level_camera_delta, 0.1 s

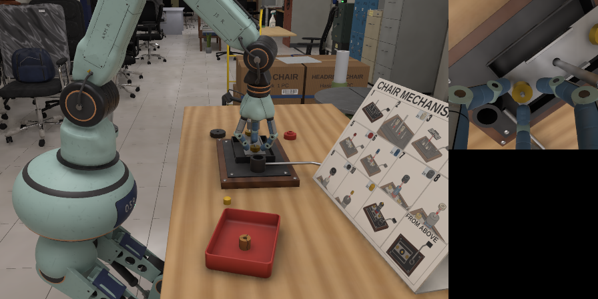R 84 388 964, -1 98 17, 88 -7 46, 36, tips 0 -26 146, 23 13 146, -22 13 147. Base. Camera 1304, 0 39 92, 100 0 0

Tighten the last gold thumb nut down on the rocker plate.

R500500500500443490499t500500500i500500500m499500500
